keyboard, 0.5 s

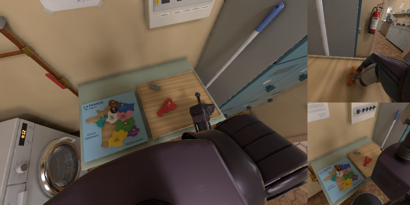R 310 639 306, 3 85 53, 100 0 -6, 1, tips 12 29 105, 13 49 106, 6 37 61, -8 34 54, -18 33 49. Camera 1545, 0 89 45, 100 0 0

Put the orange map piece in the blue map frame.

> r31 x1 thumb 0 2 0 index 0 -2 0 middle 0 0 -2 ring 0 0 -3 little 0 0 -2
